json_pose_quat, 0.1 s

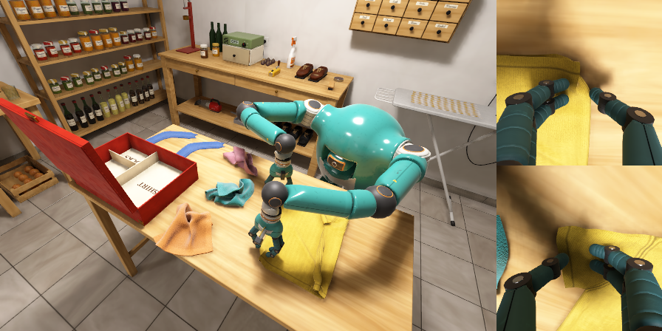R 449 -71 25, -1 1 -100, -80 60 2, 26, tips 0 -22 146, 12 21 147, -12 21 147. L 673 91 26, 7 4 -100, 35 -94 -1, 26, tips 0 22 146, 12 -21 147, -12 -21 146. Base. Camera 1008 364 714, -51 -58 -63, -77 63 5
{"right": {"position": [0.449, -0.071, 0.025], "rotation": [0.004, 0.447, -0.895, -0.007], "gripper": 0.026, "thumb": [0.000, -0.022, 0.146], "index": [0.012, 0.021, 0.147], "middle": [-0.012, 0.021, 0.147]}, "left": {"position": [0.673, 0.091, 0.026], "rotation": [0.013, -0.984, -0.176, -0.039], "gripper": 0.026, "thumb": [0.000, 0.022, 0.146], "index": [0.012, -0.021, 0.147], "middle": [-0.012, -0.021, 0.146]}, "base": [0.000, 0.000, 0.000]}

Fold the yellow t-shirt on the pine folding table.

{"right": {"position": [0.449, -0.071, 0.022], "middle": [-0.012, 0.022, 0.147]}, "left": {"position": [0.674, 0.090, 0.023], "thumb": [0.000, 0.022, 0.145]}}
